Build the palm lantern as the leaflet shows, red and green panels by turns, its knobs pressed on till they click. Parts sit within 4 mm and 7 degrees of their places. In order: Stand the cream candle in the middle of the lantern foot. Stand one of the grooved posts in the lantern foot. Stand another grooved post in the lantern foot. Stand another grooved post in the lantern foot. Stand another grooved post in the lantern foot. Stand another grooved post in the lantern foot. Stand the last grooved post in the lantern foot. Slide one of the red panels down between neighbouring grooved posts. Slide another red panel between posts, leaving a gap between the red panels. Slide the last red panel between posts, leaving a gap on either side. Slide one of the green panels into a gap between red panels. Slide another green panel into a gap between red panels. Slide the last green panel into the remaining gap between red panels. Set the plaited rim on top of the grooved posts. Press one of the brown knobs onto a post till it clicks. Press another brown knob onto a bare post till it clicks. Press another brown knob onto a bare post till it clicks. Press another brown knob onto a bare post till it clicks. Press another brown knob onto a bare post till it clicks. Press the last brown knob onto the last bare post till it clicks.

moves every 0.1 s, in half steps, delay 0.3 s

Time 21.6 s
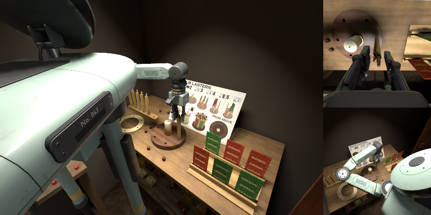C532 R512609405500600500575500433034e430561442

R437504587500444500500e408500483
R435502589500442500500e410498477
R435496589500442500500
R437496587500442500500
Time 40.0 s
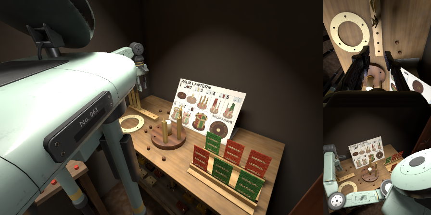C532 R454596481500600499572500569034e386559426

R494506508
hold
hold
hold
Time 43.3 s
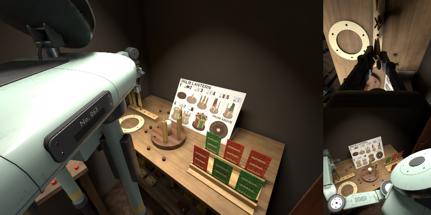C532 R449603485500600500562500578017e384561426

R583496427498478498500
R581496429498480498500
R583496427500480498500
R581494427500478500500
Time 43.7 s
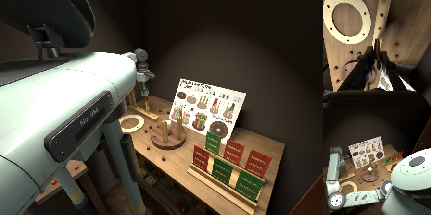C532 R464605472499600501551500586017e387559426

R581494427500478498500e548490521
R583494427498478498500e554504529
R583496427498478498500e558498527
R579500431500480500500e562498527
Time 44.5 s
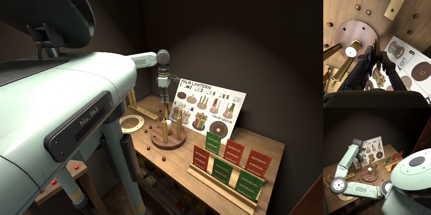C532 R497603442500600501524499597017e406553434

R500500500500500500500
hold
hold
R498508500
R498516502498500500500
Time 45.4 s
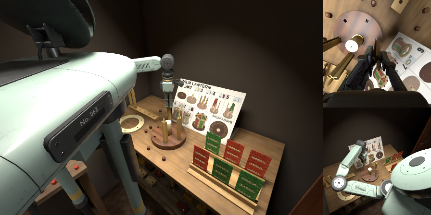C532 R500609439500600500520500598017e411557437

R500520500
hold
hold
R500506500500500500513
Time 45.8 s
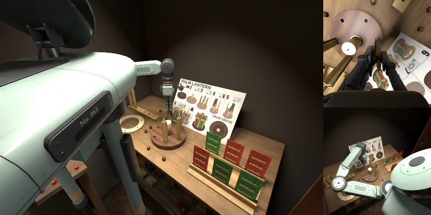C532 R501614439500600500520500598017e410560438

hold
hold
hold
hold
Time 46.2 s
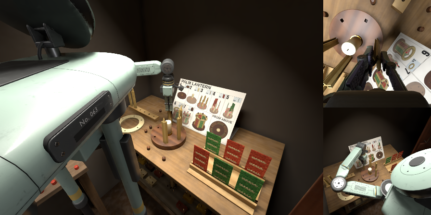C532 R501615439500600500520500598023e410560438

R500500500
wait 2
R498468500500500500504
R492440504
R462440523500508500500
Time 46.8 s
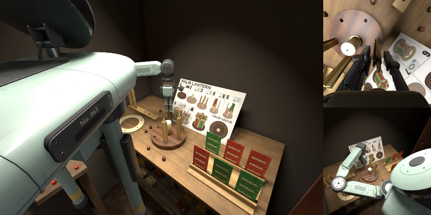C532 R501615439500600500520500598030e410560438

R429464543500514500500
R407482559500518500500
R401488564500520500500
R403490565500520502500
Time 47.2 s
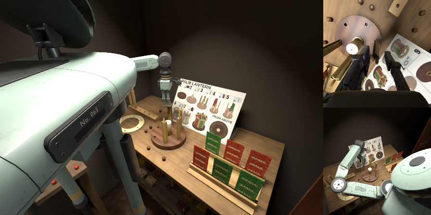C532 R496605442500600500523500597034e408557437

R403490569500520502500e439506467
R407490571500520502500e447490463
R409490573500520502500e458496469
R413488577500520502500
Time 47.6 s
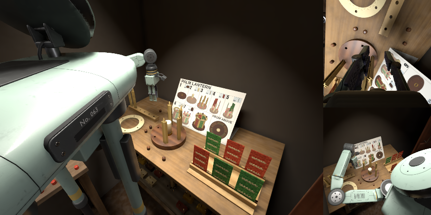C532 R476603455501600500537500593034e392562431

R415490583500520500500e480498482
R421488585502520500500e490482484
R423486589502520502500e500486494
R427484591502518502500
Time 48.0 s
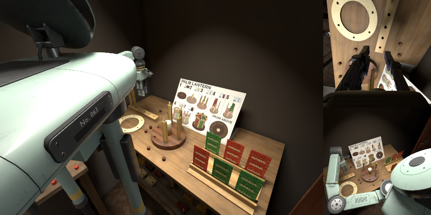C532 R455600473501600499551501586034e382562424

R431488591502518502500
R445502575502516502500
R463514555502512500500
R480514530502506500500
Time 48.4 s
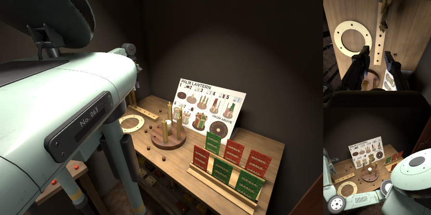C532 R439597491500600499563500578034e384561425

hold
hold
hold
hold
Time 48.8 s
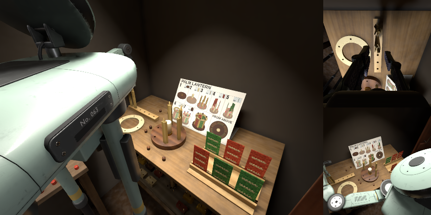C532 R434599499501600499567500574034e385563427

hold
R502518500
R502538502
R500554502
R500554500
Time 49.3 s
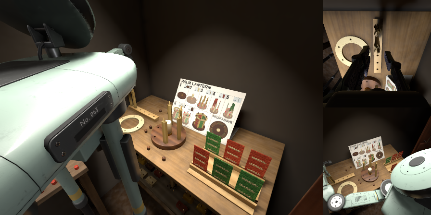C532 R434599499500600500567500575034e385563427

R500554498
R500544500
R500526500
hold
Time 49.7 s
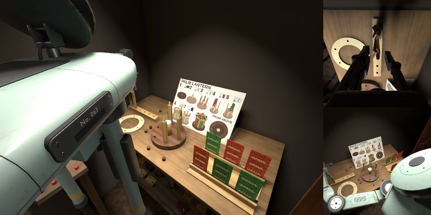C532 R434609499500600500567500574034e383567427

hold
R500500500
R500500500500500500466
hold
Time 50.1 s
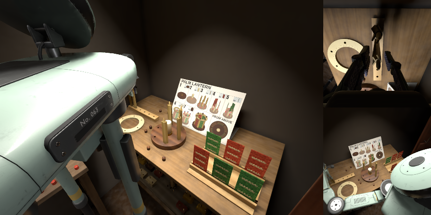C532 R434615499500600500567500575034e382570427

hold
hold
hold
hold
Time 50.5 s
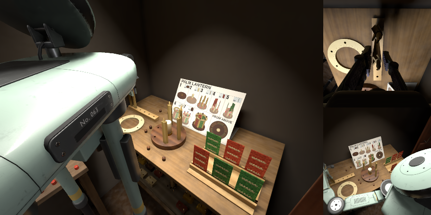C532 R434615499500600500567500575018e382570427

hold
hold
hold
hold
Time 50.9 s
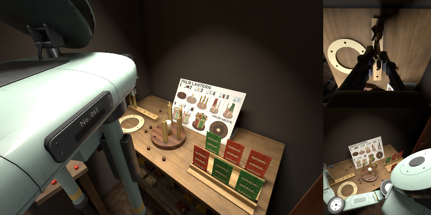C532 R434615499500600500567500575017e382570427

R500470500
R502442498500498500500
R514436482500486500500
R529456460500472500500
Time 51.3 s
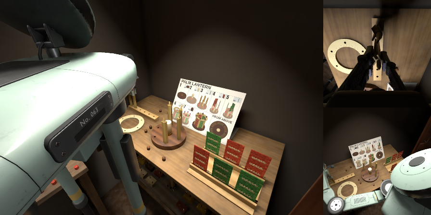C532 R434614499500600500567500575017e382570427

R545486437500458502500
R557508419500446500500
R565510409500438500500
R567502407498436498500
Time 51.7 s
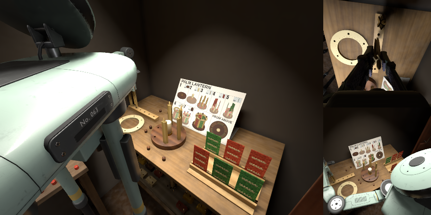C532 R438604493500600500556500583017e383564426

R567496409498438498500
R567496405498436498500
R567496405498436498500
R567494407498436498500e516482504
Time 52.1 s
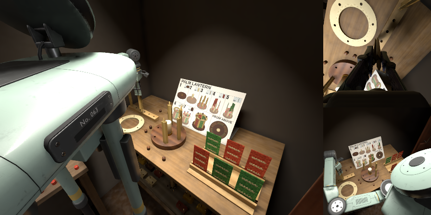C532 R453605473499600501511499599017e380558421

R567494407498436500500e520490512
R567496407500436500500e526498520
R569496407500436500500e532502528
R565500413498440498500e536504529
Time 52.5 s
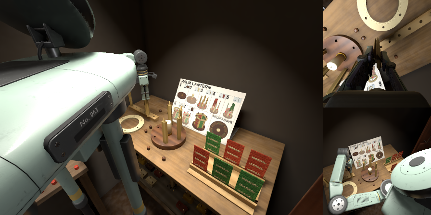C532 R465604456499600501471499596017e382553420

R553512427498452498500e534510529
R535524449498466498500e522522526
R518518476500482498500e514520518
R508508492
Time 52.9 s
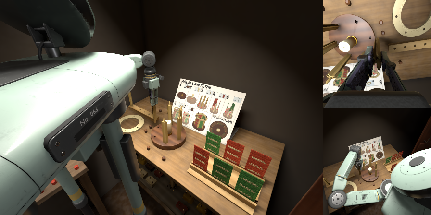C532 R478604437499600501433499575017e389553425

hold
R500500500498500500500
hold
hold
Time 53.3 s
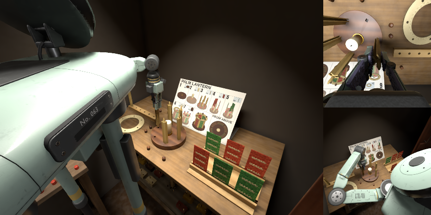C532 R481606433500600501425499567017e392556428

R500508500502500500500
R500516498
R500524498
R500526500
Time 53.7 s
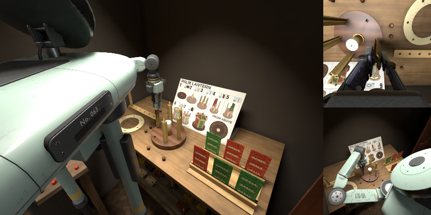C532 R481607433500600500425499567017e392556428

R500528500
R500526500
R500516500
R500506500500500498500
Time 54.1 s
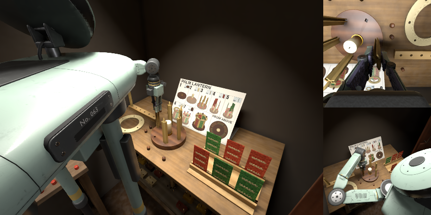C532 R481612433500600501425499567017e392557429

hold
hold
R500502500500500500513
hold
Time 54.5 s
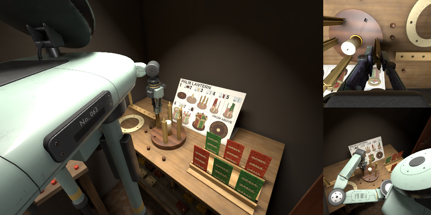C532 R481614433500600501425499567017e391559429

hold
hold
R500500500
hold
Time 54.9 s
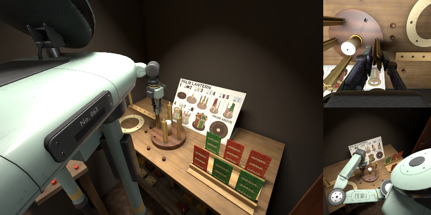C532 R481614433500600501425499567025e391559429

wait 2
R500468500500500500504
R500436502
R494412510500506500500
R482414522500514502500
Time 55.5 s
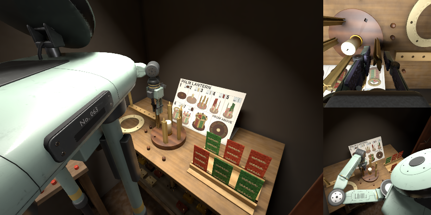C532 R481614432500600501425499567030e391559429

R461452549502530504500
R441490577504546508500
R431506591504554508500e468532492
R429502595502558510500e470512484
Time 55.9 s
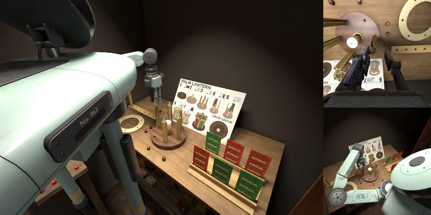C532 R479597436500600501430499572034e391554427

R427498593504558510500e476504482
R427498595504558510500e480492480
R427498595502558510500e484494484
R427498593502556512500
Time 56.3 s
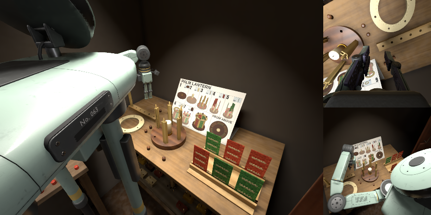C532 R465597454495600504462494592034e385558425

R427498595502558512500
R429498595502556512500
R429498595500556514500e504488498
R427498595500556514500e508480498
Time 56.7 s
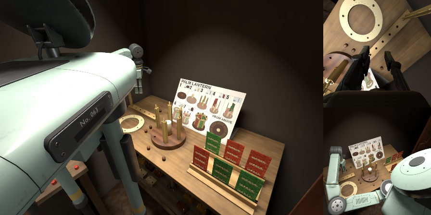C532 R450597473491599508502492600034e382559422

R427496593500556514500
R431502589500554514500
R443512575500546512500
R459522557500534510500
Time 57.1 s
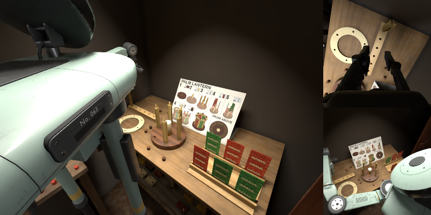C532 R434596495486598512546496589034e383558423

R478518530500518506500
R492510512
hold
hold
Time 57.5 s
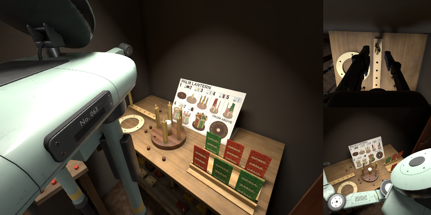C532 R425599507484598514566500575034e385560426

R502518500
R502538498500498500500
R500554498
R498556500
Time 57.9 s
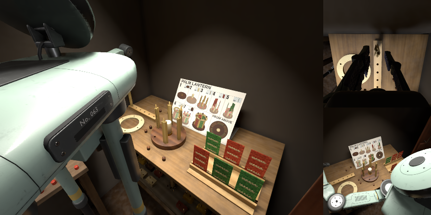C532 R425600507483597515567500575034e385561426

R500554500
R500544500
R500526500
R500508500
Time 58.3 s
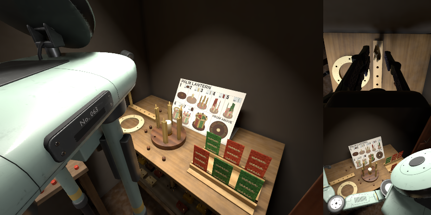C532 R425610507483597514566500575034e383565426

hold
R500500500
R500500500500500500466
hold
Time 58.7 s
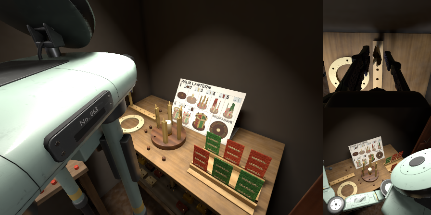C532 R425615507483597514566500575034e382568426

hold
hold
hold
hold
hold
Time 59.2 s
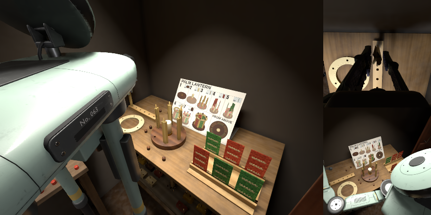C532 R425615507483597515566500575018e382568426

hold
hold
hold
R500468502
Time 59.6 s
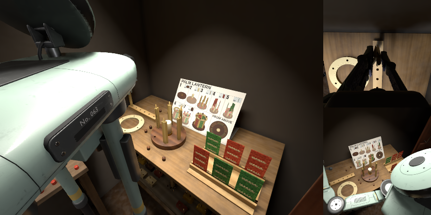C532 R425615507483597514566500575017e382568426

R502440498500498500500
R512436478502484496500
R525460454502466492500
R537488431500444488500
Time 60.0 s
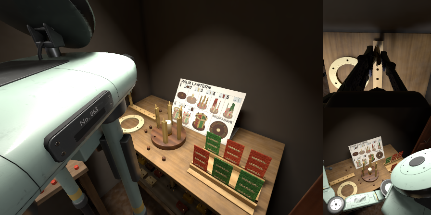C532 R425611507483597515566500575017e383565426

R551510411498430486500
R555514401498422486500
R558506395498418486500
R556496397496418486500
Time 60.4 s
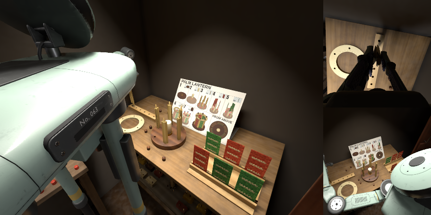C532 R430604499485598512548496588017e382562424

R556496397494418488500
R556498397494416490500
R558498397492416492500
R556496397490418494500
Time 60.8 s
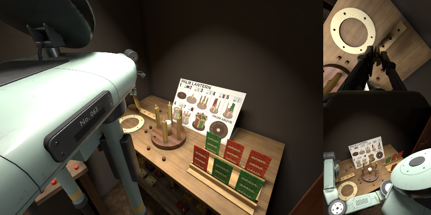C532 R441605478490599505493494600017e378560420

R558496395490416496500e502482492
R556496397490418496500e504496500
R558498397488418498500e504510510
R556496399486418500500e510506512
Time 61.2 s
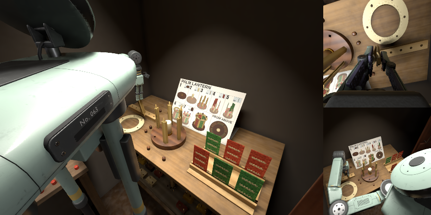C532 R453604457495600496438500579017e377553416

R558496395486416502500e514508518
R558496397484418504500e518508522
R556500399484422504500e522518530
R543514421486438504500e518512522
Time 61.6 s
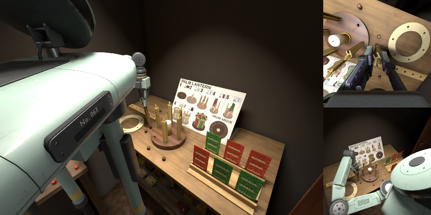C532 R464604436500599488405504532017e378553417

R531526444490454504500e512514518
R516520472494476502500e508512512
R506508490
hold
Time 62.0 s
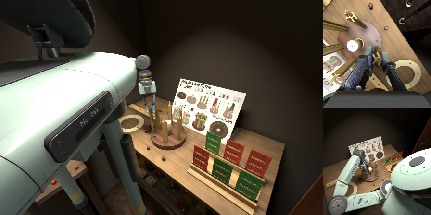C532 R475604417505598481402501479017e382555421

hold
R500506502500500498500
R500512502
R500520502
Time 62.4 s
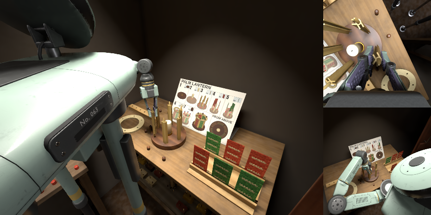C532 R477607413506598479405499469017e383556423

R500524500
R500530500
R500530500
R500520500
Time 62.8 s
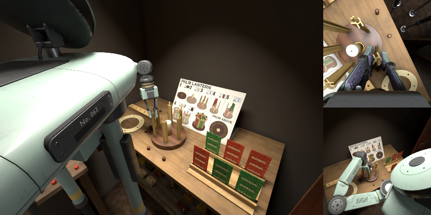C532 R477609413507597479405500469017e383558423

hold
hold
R500502500500500500513
hold
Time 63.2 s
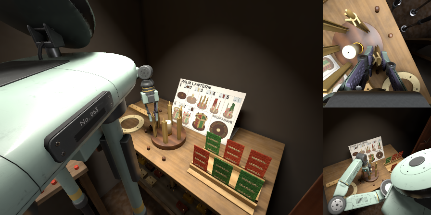C532 R477614413507597479405500469017e382559423

hold
hold
hold
hold
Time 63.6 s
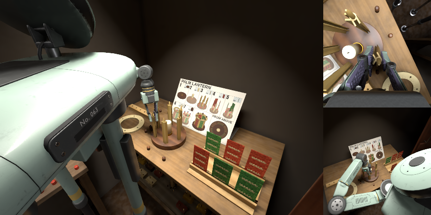C532 R477615413507597479405500469020e382559423

hold
hold
R500468500
R502438498500502498500
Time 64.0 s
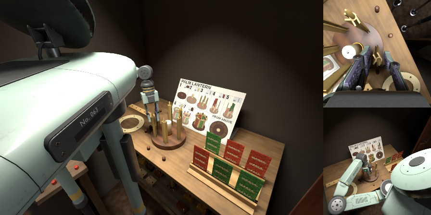C532 R477615413507597479405500469030e382559423

R516426484504522496500
R533434463508546492500e546488527
R553454443510572488500e577498549
R567476429512592486500e599506563
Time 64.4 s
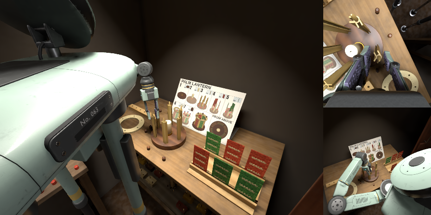C532 R477608413508597479405501470030e383557422

R575490423514602486500e621506564
R577496421514606488500e635506558
R573504421514602488500e639506544
R573512419512604488500
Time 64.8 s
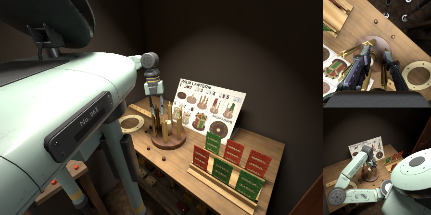C532 R489598401506598483404510525030e403556434

R573518423512602490500
R575520423510606492500
R575520423510604494500
R573520423510602496500e650518480
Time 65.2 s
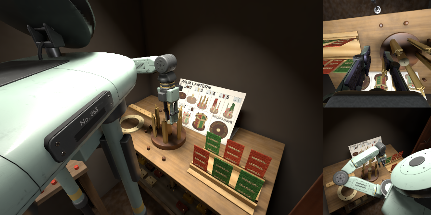C532 R502599386504599489439511579030e425556440

R573520423510602496500e648524468
R571522425508598498500
R557530441506580500500
R537536459504556500500
